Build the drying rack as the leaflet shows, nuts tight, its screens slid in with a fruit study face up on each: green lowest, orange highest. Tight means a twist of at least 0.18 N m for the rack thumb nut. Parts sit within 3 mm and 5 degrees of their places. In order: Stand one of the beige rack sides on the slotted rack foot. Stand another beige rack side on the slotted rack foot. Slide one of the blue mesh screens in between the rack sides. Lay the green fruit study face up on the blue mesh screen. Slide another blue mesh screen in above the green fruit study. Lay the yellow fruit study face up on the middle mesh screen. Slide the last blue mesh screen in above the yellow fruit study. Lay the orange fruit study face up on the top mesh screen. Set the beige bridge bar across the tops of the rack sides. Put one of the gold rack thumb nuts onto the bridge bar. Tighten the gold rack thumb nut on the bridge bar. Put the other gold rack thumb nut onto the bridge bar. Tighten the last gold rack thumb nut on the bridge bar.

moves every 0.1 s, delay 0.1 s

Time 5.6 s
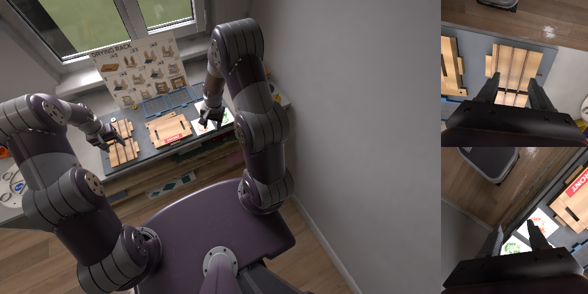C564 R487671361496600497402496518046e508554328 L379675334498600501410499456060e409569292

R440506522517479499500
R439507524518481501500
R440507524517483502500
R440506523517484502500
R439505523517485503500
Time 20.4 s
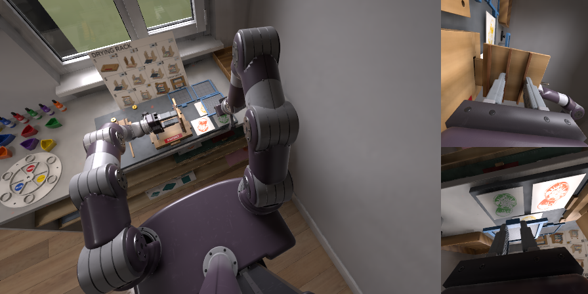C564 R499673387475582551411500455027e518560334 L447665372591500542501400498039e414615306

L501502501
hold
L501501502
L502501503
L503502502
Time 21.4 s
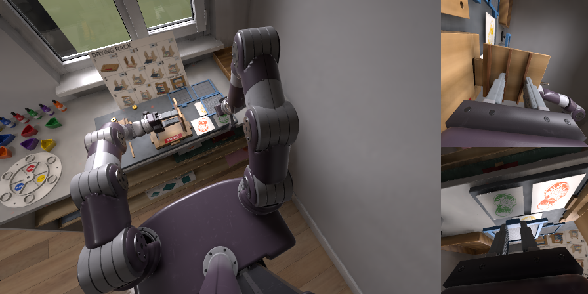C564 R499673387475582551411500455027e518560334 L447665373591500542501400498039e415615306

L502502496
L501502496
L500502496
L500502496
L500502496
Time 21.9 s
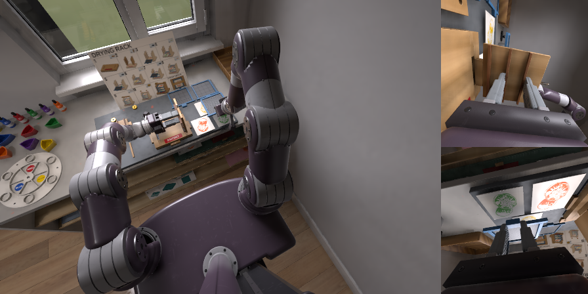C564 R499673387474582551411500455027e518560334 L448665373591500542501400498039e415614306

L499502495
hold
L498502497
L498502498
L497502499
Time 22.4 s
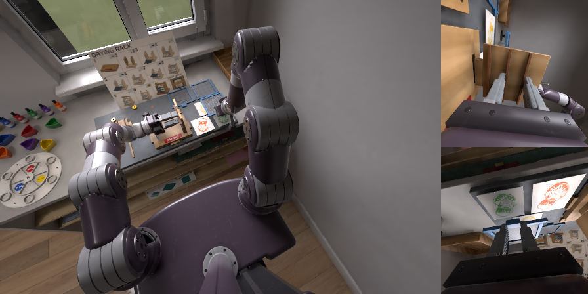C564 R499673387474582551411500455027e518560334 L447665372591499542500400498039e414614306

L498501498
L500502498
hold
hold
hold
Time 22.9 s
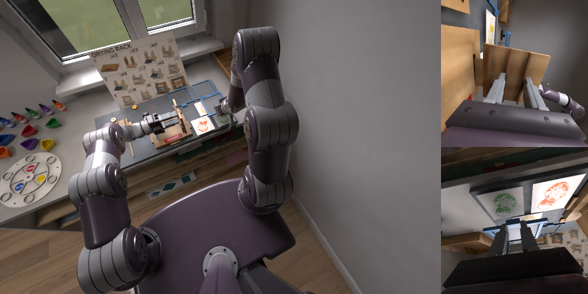C564 R499673388475582551411500455027e518560335 L447665372591499542500400498039e414614306

hold
L498501499
L497502500500499501500
hold
L497501500
L496501501
L496502502500500502500
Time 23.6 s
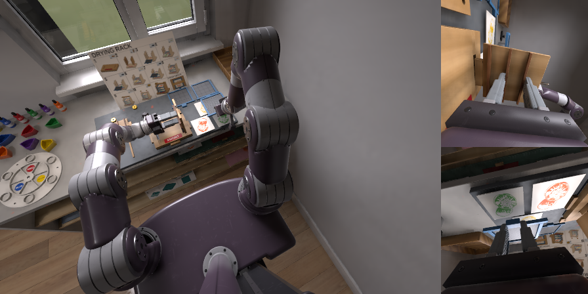C564 R499673388474582551411500455027e518560335 L446665372590499543500400498039e414615306

L498502501
hold
L500502501
hold
L501501502
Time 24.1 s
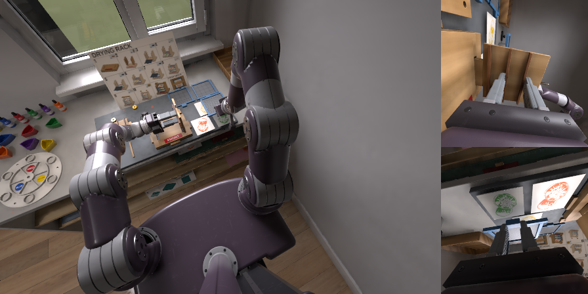C564 R499673388474582551411500455027e518560335 L446665373591500542500400499039e413615306

hold
L501502502
L501501501
L501501499
hold
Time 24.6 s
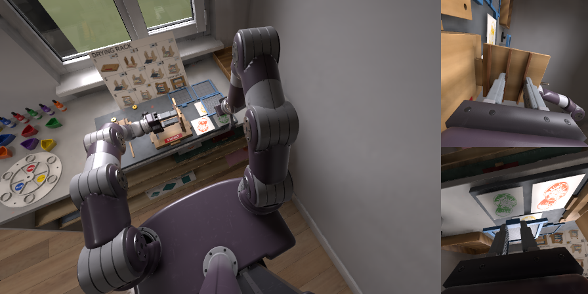C564 R499673388475582551411500455027e518560335 L446666374590500543501400499039e414615307

L501501499500499500500
hold
L501500499500499500500
L501501499500499500500
hold
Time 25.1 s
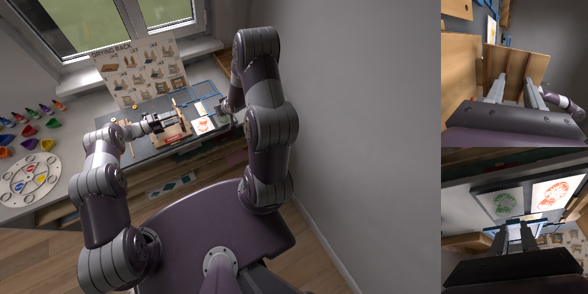C564 R499673388475582551411500455027e518560334 L446666373589500545501400498039e414614306

L500501499
L500500499500499500500
L500500499
L500500499
hold
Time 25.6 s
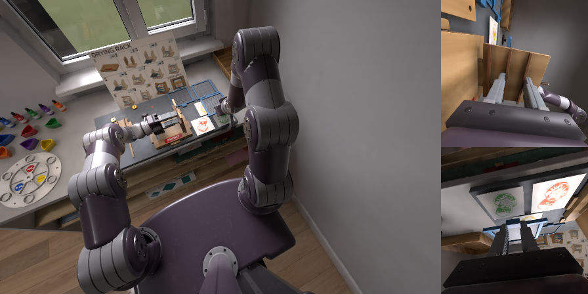C564 R499673387475582551411500455027e518560334 L446667373589501546501400499039e414614306

L500501499
L500502499500500501500
L500502499
L500501498
L500501498
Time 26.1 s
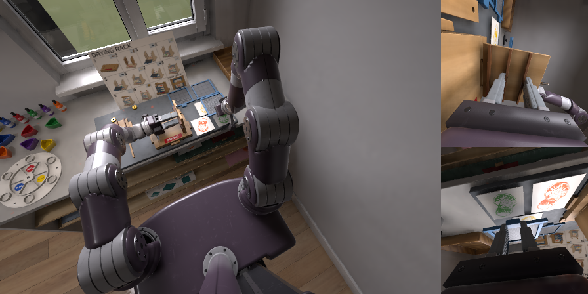C564 R499673387474582551411500455027e518560334 L446668373589501546502400499039e414615306

L500502499
L499502499
L499502499
L500502498
L500502499500500500500
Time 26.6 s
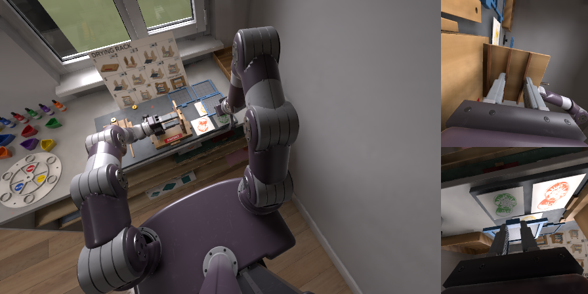C564 R499673387474582551411500455027e518560334 L446669373589501546502400499039e414617306

L500503499
L500503499499501500500
L500503498499501500500
L501502498499500499500
hold
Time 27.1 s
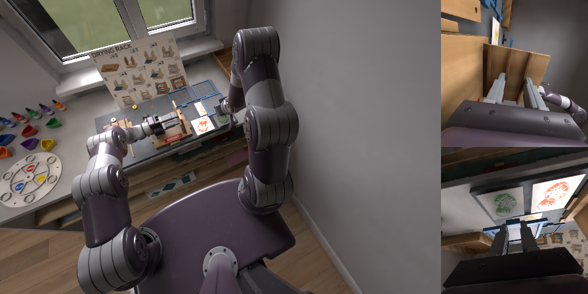C564 R499673388474582551411500455027e518560335 L446669373589499545500400498039e414618306

L501501498499500499500
L501501498500500499500
L500499499500500500500
hold
hold
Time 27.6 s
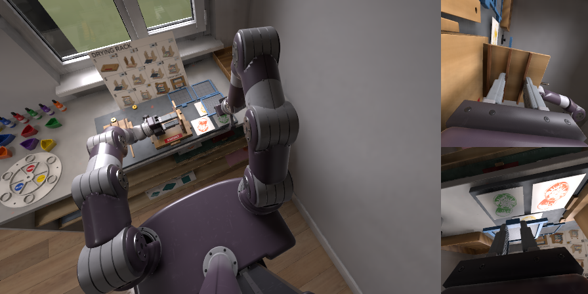C564 R499673387475582551411500455027e518560334 L446669373589498546499400498039e414619306

hold
hold
L501499499500500500517
hold
hold
hold
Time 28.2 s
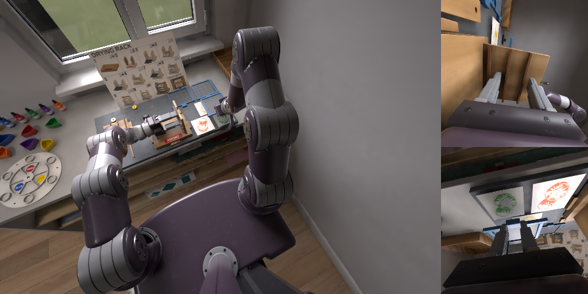C564 R499673387475582551411500455027e518560334 L446669373589499546500400498056e414618306

L498499498
L488499493
L476499488499499500500
L469495490493489496500
L468490493486477492500
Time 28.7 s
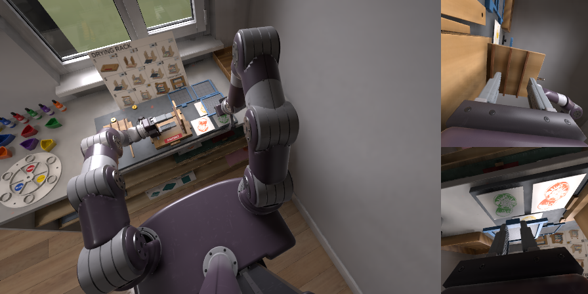C564 R499673387474582551411500455027e518560334 L439669370588499548499400500056e411618304

L468488494482471490500
L466488494480470488503
L464490493480470485500
L462493492480469483500
L459496491480469480500
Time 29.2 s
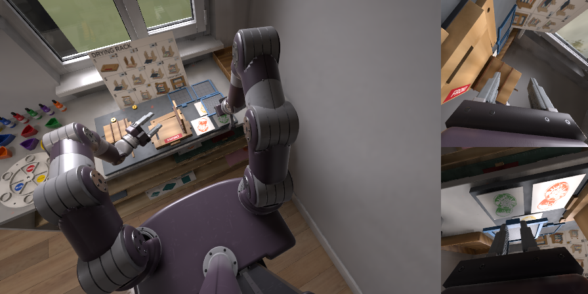C564 R499673387474582551411500455027e518560334 L421664366551505586468409525059e405598297

L458498490479469478500
L457501488479468476500
L456504486479467474500
L456507485480466473500
L456510485482465472500
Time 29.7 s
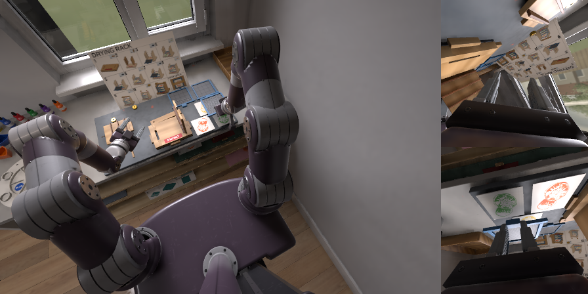C564 R499673388475582551411500455027e518560335 L398665359503529596419444519059e406582292

L458514484483465472500
L460517483483464472500
L462517483484464473500
L466518483486464474500
L479511489491476483500
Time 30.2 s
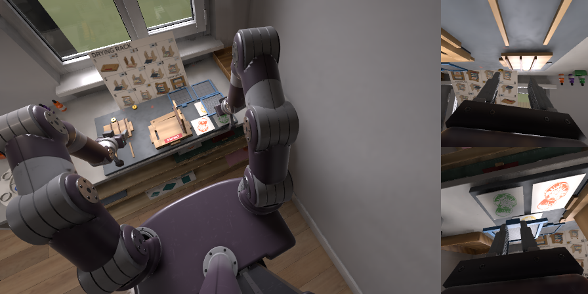C564 R499673388475582551411500455027e518560335 L378672351473559576404488475059e408573289

L492503496
hold
L500499499499499500500
hold
hold
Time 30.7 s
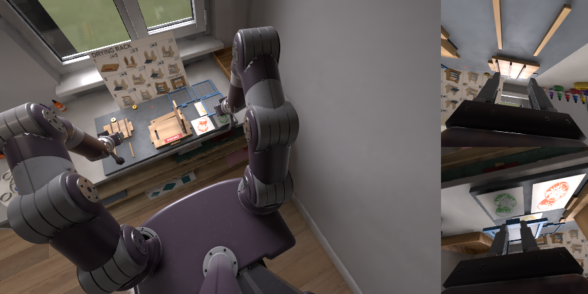C564 R499673387475582551411500455027e518560334 L373675348467569564411500455059e408571289

L496507507
L491515514499500500500
L489519516498500500500
L490517515
L493512511
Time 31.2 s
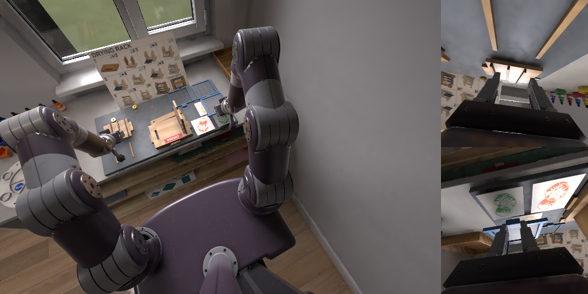C564 R499673387475582551411500455027e518560334 L369682354467571563411499455059e406577292

L496507506
L498502503
hold
hold
hold
L500499499500500500460
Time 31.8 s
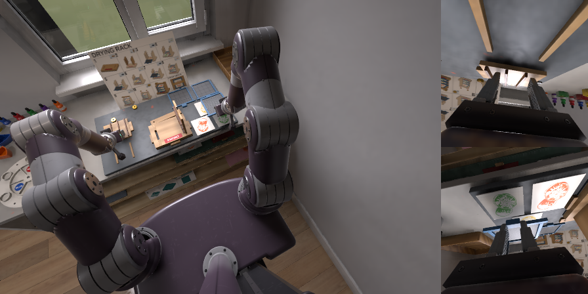C564 R499673387475582551411500455027e518560334 L367685357467570563411499455059e405582295

L500499499500500500460
L500499499500500500460
L500499499500500501490
L501492499500500500490
L501479499500500500490
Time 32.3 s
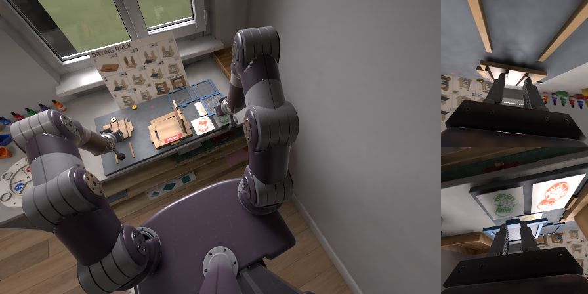C564 R499673387475582551411500455027e518560334 L367685357467570563411498455039e405582295

L510466501503502507500
L529459500508504518500
L542455499510505528500
L545454498507504534500
L546458496502502537500
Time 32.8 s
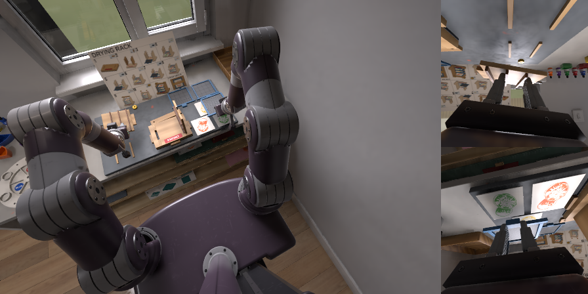C564 R499673387475582551411500455027e519560334 L377668357456556570411481459039e416571293

L547462492497500538500
L550469486492498539500
L552479479487495539500
L553491479483492539500
L553503486479488538500
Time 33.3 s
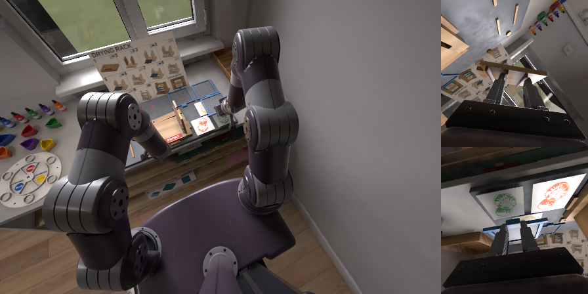C564 R499673387475582551410500455027e518560334 L403650352428523566443425465039e446570298

L546513497476482535500
L535521509474477530500
L522523511479480520500
L509519505489490509500
L502513500
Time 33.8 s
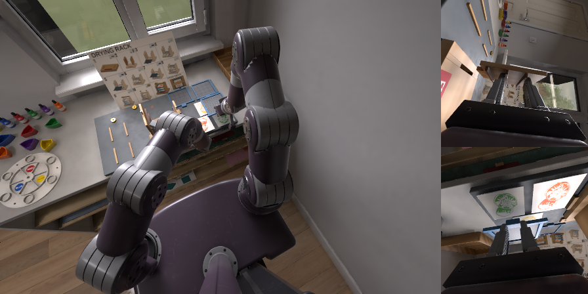C564 R499673387474582551410500455027e518560334 L424658353405499531501400500039e471596306

L499510498
L500508498
hold
hold
hold
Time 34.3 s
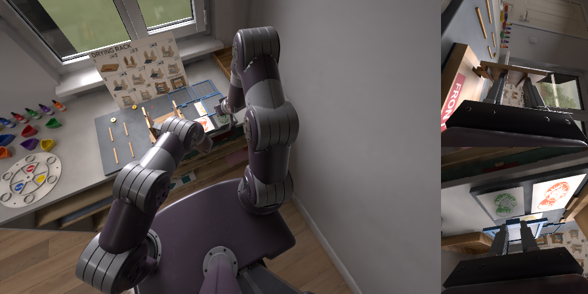C564 R499673387474582551411500455027e518560334 L425663353405498531502400501039e472602307

hold
L499499499
hold
L499501500500499499500
L499503500500499498500
L499504499
L500504499
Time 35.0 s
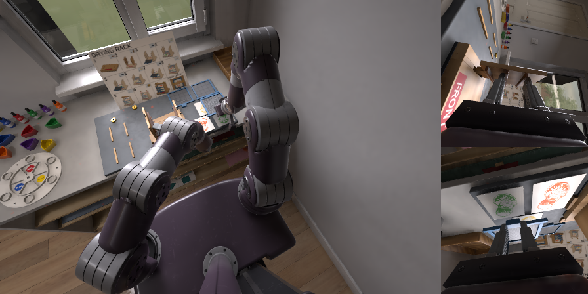C564 R499673387474582551411500455027e518560334 L424664354405500530500400501039e472602307

L500504499
L500504498
L499503498
L499504499
L500504499
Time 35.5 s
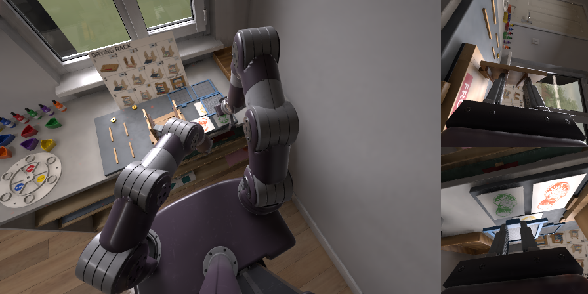C564 R499673387474582551411500455027e518560334 L424666354405500531500400501039e472604308

L500504499
L500503498
L499503498
hold
L500501499
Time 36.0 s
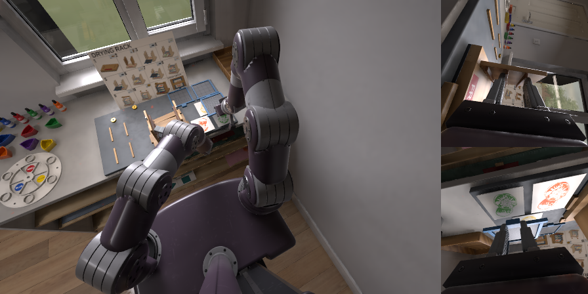C564 R499673387474582551411500455027e518560334 L424669354405500531500400500039e472607308

hold
hold
L499499499500500500500
hold
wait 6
L500499499500500500517
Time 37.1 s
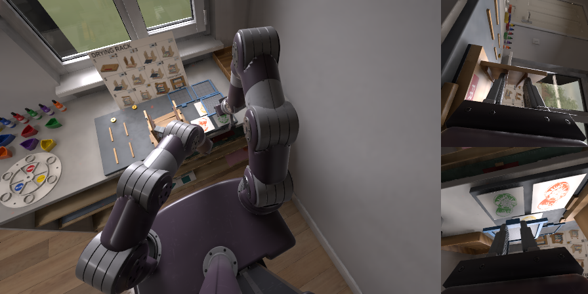C564 R499673387474582551411500455027e518560334 L424669354405499531501400501039e472607308

hold
hold
hold
hold
L508500495
L521500490500500499496
